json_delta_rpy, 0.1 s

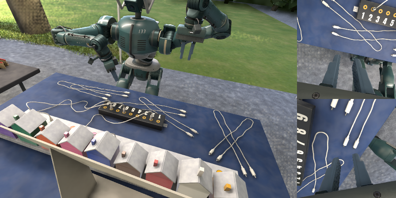R 378 0 143, -18 26 -95, -82 -57 0, 24. L 386 352 338, 0 -1 -100, 0 -100 1, 23. Base. Camera 1063 365 597, -77 -19 -62, -29 96 7

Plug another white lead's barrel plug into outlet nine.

{"right": {"position": {"x": -3.0, "y": -0.5, "z": -16.2}, "rotation": {"roll": 3.9, "pitch": 2.2, "yaw": -3.4}}}
